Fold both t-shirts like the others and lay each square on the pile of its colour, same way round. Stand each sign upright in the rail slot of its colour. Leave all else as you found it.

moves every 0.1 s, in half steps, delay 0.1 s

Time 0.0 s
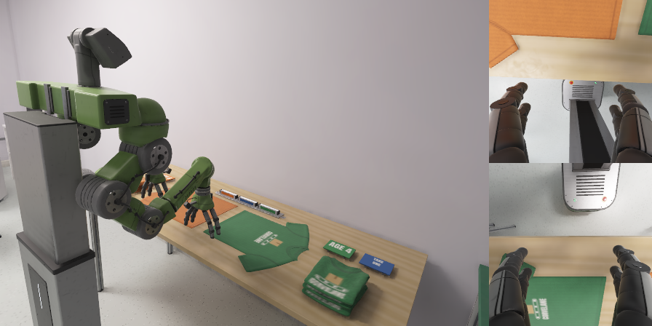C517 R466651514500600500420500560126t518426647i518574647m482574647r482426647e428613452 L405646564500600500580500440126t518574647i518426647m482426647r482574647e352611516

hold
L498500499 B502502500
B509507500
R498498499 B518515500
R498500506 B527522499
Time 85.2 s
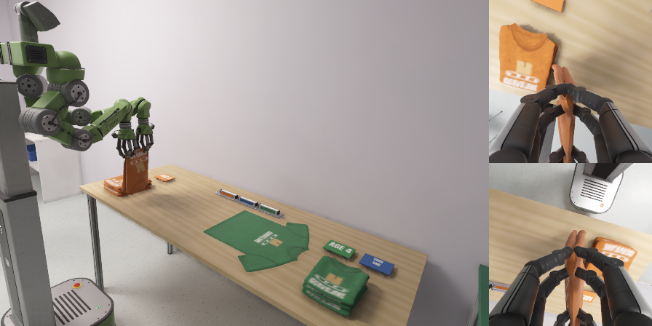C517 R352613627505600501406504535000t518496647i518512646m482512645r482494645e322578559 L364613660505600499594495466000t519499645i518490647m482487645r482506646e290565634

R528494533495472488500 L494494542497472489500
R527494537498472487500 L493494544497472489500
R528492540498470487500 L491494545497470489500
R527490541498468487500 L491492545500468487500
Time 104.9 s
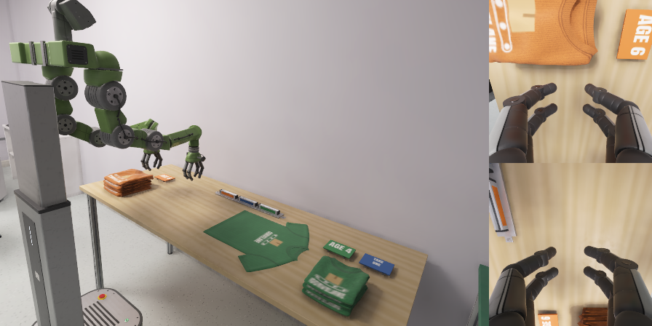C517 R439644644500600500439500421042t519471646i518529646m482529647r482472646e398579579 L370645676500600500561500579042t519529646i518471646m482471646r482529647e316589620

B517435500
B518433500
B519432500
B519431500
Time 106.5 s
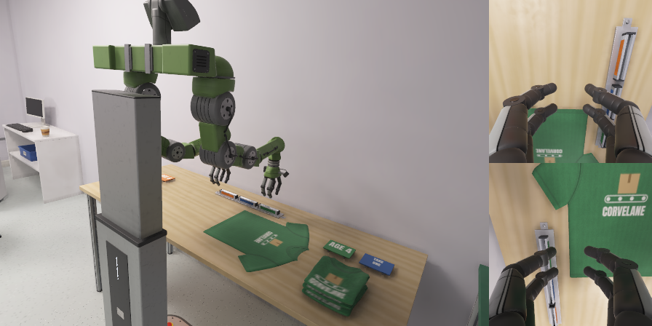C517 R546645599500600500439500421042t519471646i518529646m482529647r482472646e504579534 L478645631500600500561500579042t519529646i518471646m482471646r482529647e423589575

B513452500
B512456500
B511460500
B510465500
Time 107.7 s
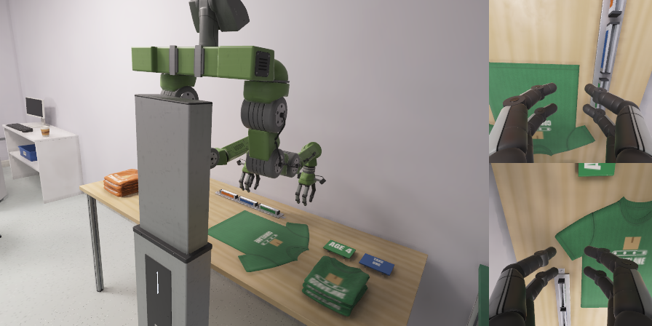C517 R585645583500600500439500421042t519471646i518529646m482529647r482472646e543579518 L516645615500600500561500579042t519529646i518471646m482471646r482529647e461589559

hold
Re503504503
hold
hold
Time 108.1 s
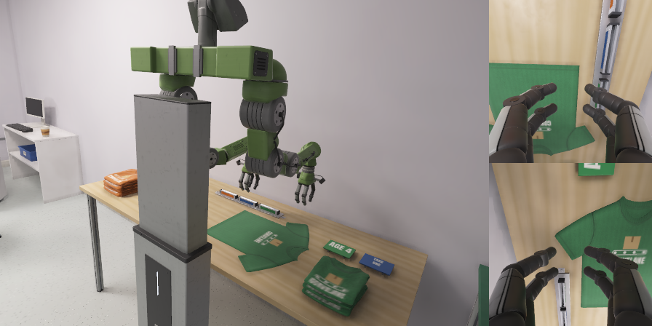C517 R584644584500600500439500421042t519471646i518529646m482529647r482472646e543580518 L515645615500600500561500579042t519529646i518471646m482471646r482529647e461589559

hold
R501510502 L500512500
R503524505 L499524502
R504532507 L499534504
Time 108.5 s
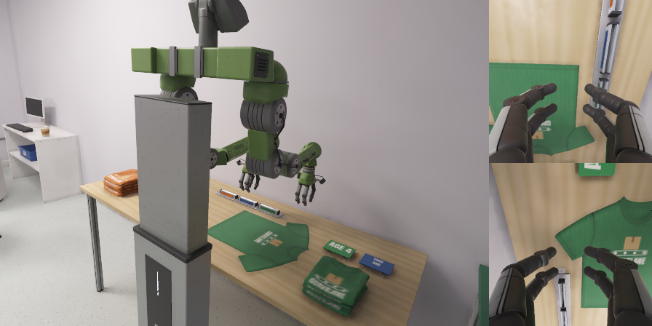C517 R584645584500600500439500421042t519471646i518529646m482529647r482472646e543580518 L516645615500600500561500579042t519529646i518471646m482471646r482529647e462590560

R506538508 L501536504
R507540511 L501540502
R508542509 L501542502
R506542508 L501544502
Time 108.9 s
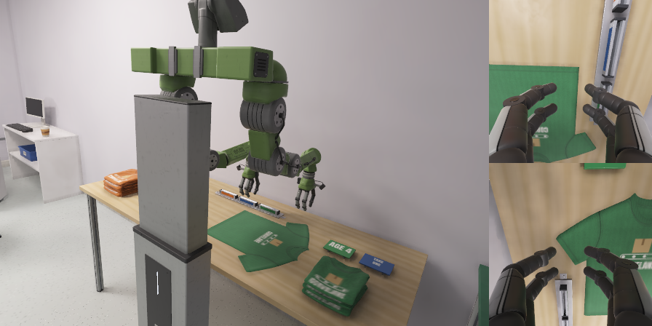C517 R586654586500600499439500421042t519471646i518529646m482529647r482472646e545581521 L516654616500600500561500579042t519529646i518471646m482471646r482529647e462592560

R504542507 L501544502
R504542507 L501542504
R504542507 L499542504
R503538505 L499540502
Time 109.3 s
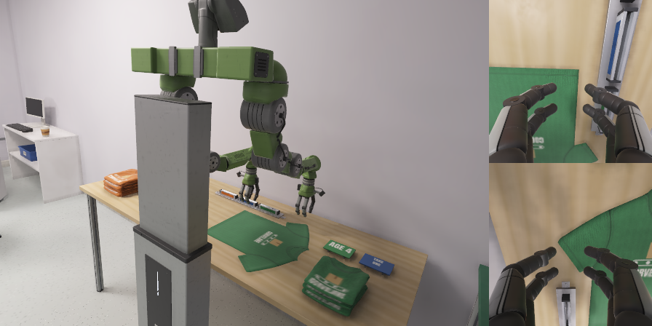C517 R587663588500600499439499421042t519471646i518529646m482529647r482472646e547581525 L517663617500600500561500579042t519529646i518471646m482471646r482529647e463594561

R501536502 L500538500
R500534500 L501534498
R501532498 L499532498
R501528498 L498528499
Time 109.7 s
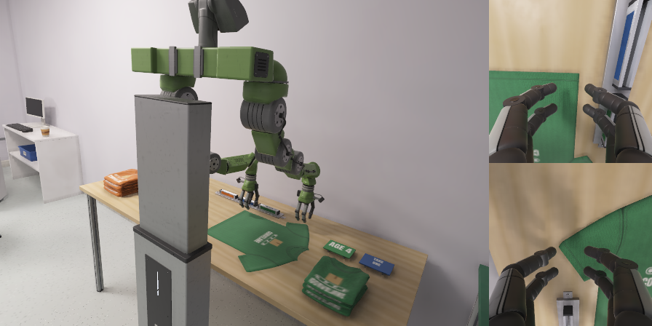C517 R588672589500600499439500421042t519471646i518529646m482529647r482472646e550580529 L517672618500600500561500579042t519529646i518471646m482471646r482529647e464596562

R499524498 L497526497
R499520498 L499520498
R497518497e516468524 L499518498
R497510495e509472517 L498514499
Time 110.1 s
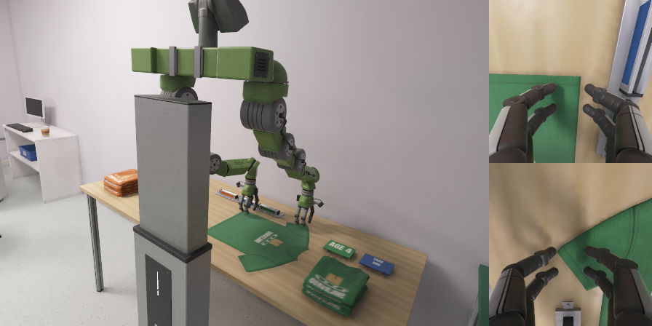C517 R588678589500600500439500421042t519471646i518529646m482529647r482472646e552578532 L517678617500600500561500579042t519529646i518471646m482471646r482529647e464597563

R495506494e503490505 L499512498
R495502494 L499506498e506492508
hold
hold
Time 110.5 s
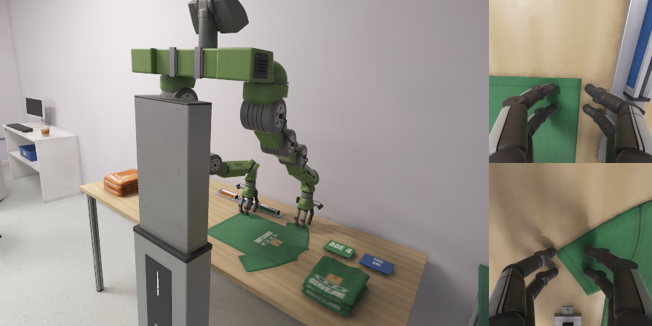C517 R588680589500600500439500421041t519471646i518529646m482529646r482472646e553574535 L517680618500600500561500579042t519529646i518471646m482471646r482529647e465597563

hold
R499502496t500502500i500498500m500498500r500502500 L497504497t500498501i500502501m500502501r500497500
R497504495t500505500i500496500m500495500r500504500 L495506494t500496500i500504500m500504500r500494499
R496506493e494518492 Lt500495500m500504500
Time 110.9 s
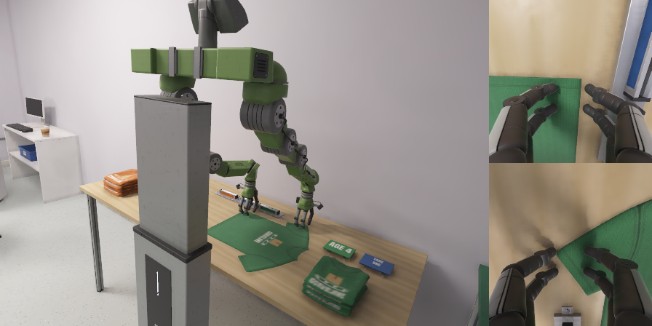C517 R588680589500600500439500421041t519472646i518529646m482529646r482472646e553575535 L517680617500600500561500579041t519528647i518471646m482471646r482528647e465596564

R494504492t500504500i500496500r500504500e489532482 L495506494t500494500i500505500m500505500r500495500
R494504492t500504500i500496500m500496500r500504500e485534479 L495506494t500495500r500496500
R496504493t500504500i500496500m500496500r500504500e487530481 L495504494t500495500i500504501m500504501r500496501
R496504493t500504501i500497501r500504501e490524485 L495504494t500495500i500504501m500504501r500495500
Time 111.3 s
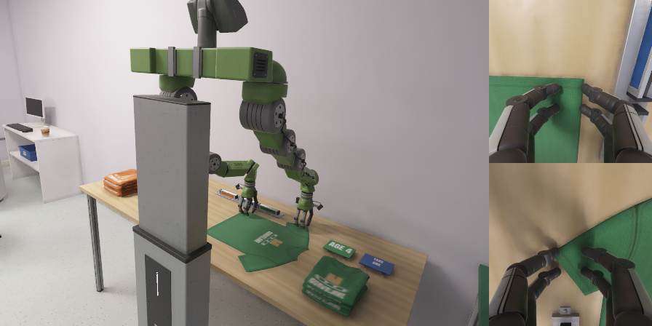C517 R587680588500600500439500421030t519477646i518524646m482524646r482477646e552579532 L516680617500600500561500579030t519522647i518476646m482476646r482522646e465596563

R494504492t500504500i500497501m500497501r500504500e491520487 L495504494t500495500i500504501m500504501r500495500
R494504492t500505500i500497501m500497501r500505500e493514489 L495506494t500495500i500504500m500505500r500494500
R494504492t500506500i500496501m500497501r500505500 L495506494t500495500i500505500m500505500r500495500
R494504492t500505500i500496501m500496501r500505500 L495506494t500495500i500505500m500505500r500495500
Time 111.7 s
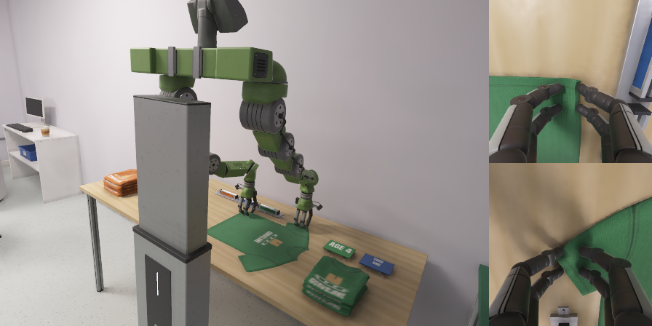C517 R587680587500600500439500421021t519482647i518519646m482519646r482481647e550583529 L515680616500600500561500579020t519516647i518480646m482480646r482517647e464597562

R496504493t500505500i500496501m500496501r500505500 L493506494t500495500m500504500r500494500
R494506492t500505500i500495500m500496500r500505500 L494506492t500495500i500504500m500504500r500495500
Rt500505500i500495500m500496500r500505500 Lt500495500i500504501m500504501r500494500
R495506494t500505500i500495500m500496500r500505500 Lt500495500i500504501m500504501r500494500
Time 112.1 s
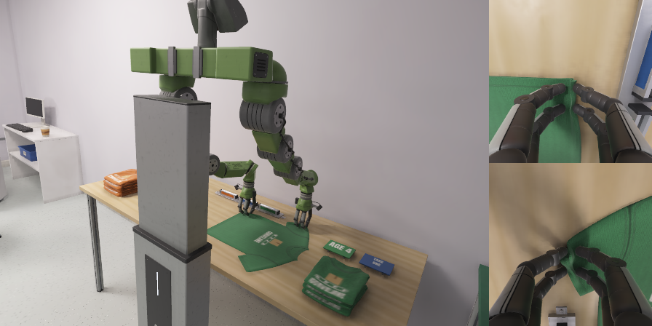C517 R586680587500600500439500421009t519489647i518514646m482515646r482487647e549586527 L515680615500600500561500579008t519510647i518485646m482486646r482511647e463597561

Rt500505500m500496501r500505500 L497506497t500494500i500504501m500504501r500494500
Rt500505500i500496501m500497501r500505500 Lt500494500i500505500m500505500r500493500
Rt500506500m500496501r500506500 Lt500494499i500506500m500506500r500493499
R499506498t500506499i500498500m500495500r500506499 Li500502500m500507500
